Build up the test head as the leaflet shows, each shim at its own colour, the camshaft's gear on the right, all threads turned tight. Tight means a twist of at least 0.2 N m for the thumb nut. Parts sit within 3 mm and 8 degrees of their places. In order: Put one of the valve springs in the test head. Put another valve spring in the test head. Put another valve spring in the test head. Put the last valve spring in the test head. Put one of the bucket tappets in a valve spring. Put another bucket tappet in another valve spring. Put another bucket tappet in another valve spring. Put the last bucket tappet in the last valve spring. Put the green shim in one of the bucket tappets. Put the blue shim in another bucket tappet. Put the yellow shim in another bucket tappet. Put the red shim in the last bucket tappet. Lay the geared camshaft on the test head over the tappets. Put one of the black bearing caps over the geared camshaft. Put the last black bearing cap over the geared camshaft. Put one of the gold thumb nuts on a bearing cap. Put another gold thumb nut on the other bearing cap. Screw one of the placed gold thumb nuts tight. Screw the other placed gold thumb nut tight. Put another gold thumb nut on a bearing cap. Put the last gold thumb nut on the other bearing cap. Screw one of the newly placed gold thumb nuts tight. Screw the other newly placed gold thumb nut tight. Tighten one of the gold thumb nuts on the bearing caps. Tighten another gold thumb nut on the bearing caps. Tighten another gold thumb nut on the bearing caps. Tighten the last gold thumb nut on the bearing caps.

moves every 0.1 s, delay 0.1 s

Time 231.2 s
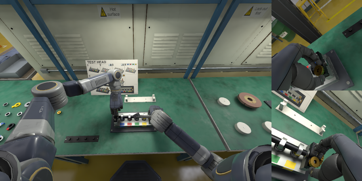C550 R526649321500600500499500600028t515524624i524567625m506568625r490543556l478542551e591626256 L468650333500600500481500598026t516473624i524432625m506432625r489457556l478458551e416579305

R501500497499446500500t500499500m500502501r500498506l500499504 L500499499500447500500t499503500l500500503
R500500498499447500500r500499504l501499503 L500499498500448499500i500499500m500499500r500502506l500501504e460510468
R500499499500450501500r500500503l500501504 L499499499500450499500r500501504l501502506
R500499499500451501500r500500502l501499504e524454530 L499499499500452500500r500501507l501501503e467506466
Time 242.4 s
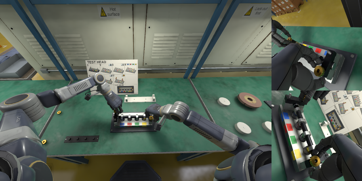C550 R526650320502600500424502565031t514523624i523569625m506570625r490541560l479540554e610609262 L468650333500600500414500551032t515477624i524429625m506430625r490460562l479460557e401582295

R501499501500452501500r500498504l500500503 L499500499500452500500r500500502
R499498500500454502500l500499502 L500499499500454500500r500500502l500500501e476490473
R499498500500461502500r500500502l500500502 L501499499501461500500r500500502e483480484
R499499499500467501500r500500502 L500499499501468500500
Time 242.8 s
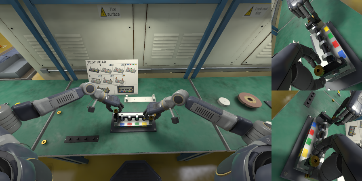C550 R526650321500600500400500496032t515524625i523570626m506570625r490540564l479539558e613594278 L468650333499600500402499478032t515477624i524429625m506430625r490460565l479461559e387578280

R500499499500470500500 L500500499500470500500e494473499
R500499499500471500500r500501501 L500500499500471500500e498479502
R500500499500472500500l500500501 L501499498500472499500e497500495
R500500499500472500500 L501499498500472499500e497524488
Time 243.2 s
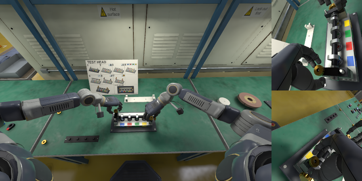C550 R526650321500600500409500458032t515524625i523570626m506570625r490540566l478539559e608593285 L467650333499600500417499444032t515477624i524429625m506430625r490460566l479461560e386570279

R500499499500472500500 L500499500500472500500
R500499499500468500500 L500499500500467500500
R500500499500459499500e470489531 L500499500500458501500
R500501499501452499500 L500499501501450501500
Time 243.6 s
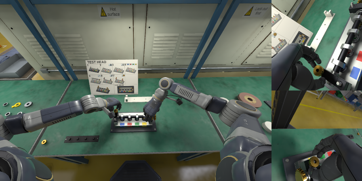C550 R526650321500600500438500421032t515524625i523570626m506570625r490540566l478539560e600591295 L468650332500600499452499412032t515477624i524429625m506430625r490460566l479461560e386583273

R500500499500448500500e461484531 L500499501501446501500
R501499499500454500500t500506500i500494500m500495500 L500499500501453500500t499496500i500504500m501505500
R500499500500474500500 L500500499500474501500
R500500499500492500500t500505500i500494500m500495500 L500501498500492501500m500505500
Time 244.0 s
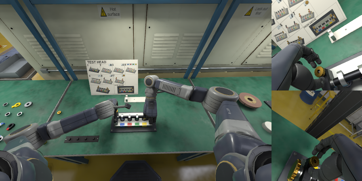C550 R526650321500600500504500400024t515527625i523566626m506566625r490540566l478539560e584585308 L468650333501600500521500402026t515474624i524432625m507434625r490460566l479461560e400606276

Rt501507498i500496499m500498499l501500499 Lt500497500i500504500
R501500498500510500500t501514495i499493497m500495497r500500497l501500497 L500500499500509501500t501500500i500499500m500501500
R500500499500531500500t501517495i499492497m500494497e521507487 L501500499500531501500t501487497i499505499m500506498r500500499l500500499e475476492
R500500498500547500500r500500497l500500497 L501500499500547500500t502478493i498509497m499511495r500500497l500500497
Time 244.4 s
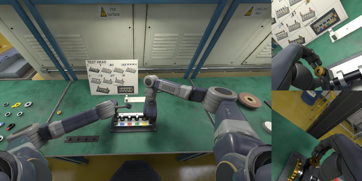C550 R526650321500600500484500401019t515530624i524564625m506564624r491540564l479540557e588586306 L468650333500600500502500400022t516473624i524435625m506437625r490460566l479461559e396602274

R500499498501551500500t503519493i499491497m500492497r499500497l500500498e538514470 L500500498499552500500t502475491i498511497m499511495l501500497e465448493
R500499498500548501500t503520493l500500498 L500499498500550499500t502473490i499510497m500513494r500500497
R500499499500540501500t503522492i498491497m499491497r500500497l501501498e527510471 L500499499500540499500t502472489i498512496m500514494r500500497l501499498
R499499499500532500500t504523492i498490497m499490496l501501498 L500499499500531499500t502470487i498513495m500516492l500500498
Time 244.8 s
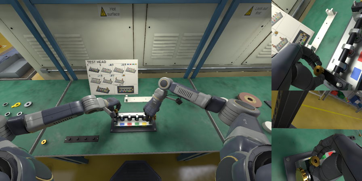C550 R526650321500600500424500434019t514530624i524563625m506564624r490540560l479540555e602591293 L468650332499600499437499422018t516470623i524436624m506437625r490460562l479460556e385580274

R499499499500527500500r500501497l500501498 L500499499500527499500t501472488m499515493r500500497l500500498
R499499499500526501500t503522492m500491496l500500498e515505479 L499499500500527499500t500477492i499510497m500512495l500500498
R500499499501528500500t502521493i498491497m500492497r500501498l500500498 L500499500500528500500t500480492i499509497m500511495r500499497l500499498e503505504
R500499499500529500500t502520493m500493497r500501498l500501498 L500499500501529500500t499481493i499508497l500499498e504532497
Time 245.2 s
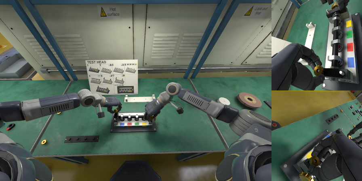C550 R526650321500600500404500471018t515530624i524563625m506564624r490541558l479541552e609594284 L467650333499600500411499454018t517470624i524436624m506437625r490460559l479460553e386571279

R499499499500529500500t502519494i498492497 L500499499500530499500t499483494i499507498m500509496l500499498e507542496
R500499499500532500500t502518494r499501499 L500499499500533499500t499483495r500499499
R500500499500540500500i499492498r499502499e506519468 L500499499500540500500l500499499
R500500499500546500500t503519494e500528465 L500499499500546500500t498484495r499499499
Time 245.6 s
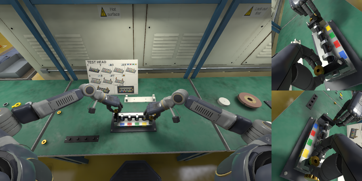C550 R526650321500600500401500512019t515530624i524564625m506564624r490542556l478542551e614595276 L468650333500600500400500494019t517470623i524436624m506437625r490459557l478459551e388583279

R500499499500547500500t503520493i498491497r500501500e493531468 L500499499500548500500
R500500499500547500500 L500499499500549500500t498483494r500499499
R499500500500550499500t503519494 L500499499500550501500t499481494i498508498m499510496e539493537
R500499500500552499500 L500499499500552501500t499480493i498509497m499511496r500499499e542488536
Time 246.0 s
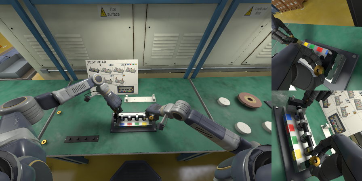C550 R526650321500600499440500580019t515530624i523563625m506564624r490543556l478542551e607613259 L468650333501600501427500568018t516470624i524436625m506437625r490458556l478458551e404583296

R500499500501554500500t503521493i499491497m499492497 L500499499499554501500t499477492i498512497m500514495e545484533
R500499501501555499500 L500499499499555501500t499479493i499511497m500513496
R501499500500541499500t501510497i500496499m500497499 L500499499500541501500t499490497i499505499m500506498e533491518
R501500499500519499500t500501500i500501500m501501500 L499499499500518501500t500500499i500499500m499500499
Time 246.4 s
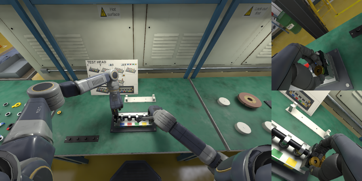C550 R525650321499600500503500600019t515529624i523562624m506563624r490543556l478542551e590627256 L468650333501600500486500599018t516470624i524436625m506437626r490457556l478458551e417578306

R501500499t500499500i500503500m501502500 Lt500501500i499498500m500498499
Rt501498500i499504500m500503500 Lt500503500i500497500m500497499
Rt501498499i500504500m500504500 Lt500503500i500497500m500497500
Ri500502500m500502500
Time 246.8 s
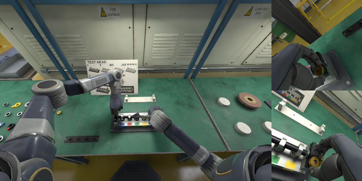C550 R526650321500600501512499599026t515526624i523567625m506567624r490543556l478542551e584630255 L468650333500600500494500600025t516473624i524432625m506433625r490457556l478458551e421577308

Rm500501500 Lt500502500m500497500r500501502l500501501
R500500499500485500500t500498500r500499501l500500501 L499499498500486500500t499502501i500499500r500502504l500502504
R500500499500463500500i500502501m500501501r500498503l500498504 L500499498500464500500i500499500r500503504l501503504e474507486
R501500498499450499500m500502501r500499503l500499503 L500500499500450500500i500499500m501499500r500501505l501501505
